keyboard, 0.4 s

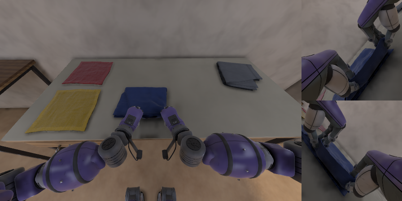R 71 446 257, 0 82 57, -37 -53 76, 0, tips 17 40 123, 22 56 127, 2 50 125, -13 53 122. L -61 445 256, 0 82 57, -37 53 -76, 1, tips 18 -38 124, 22 -56 127, 4 -53 126, -13 -53 122. Base. Head 0 52. Camera 1264, 0 78 62, 100 0 0

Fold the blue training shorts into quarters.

R> r1 s2 k1 z51 thumb -2 -33 5 index 0 27 0 middle 1 21 0 ring 1 15 -1 L> s2 k1 z51 thumb -2 33 5 index 0 -28 1 middle 0 -20 1 ring 1 -17 -2
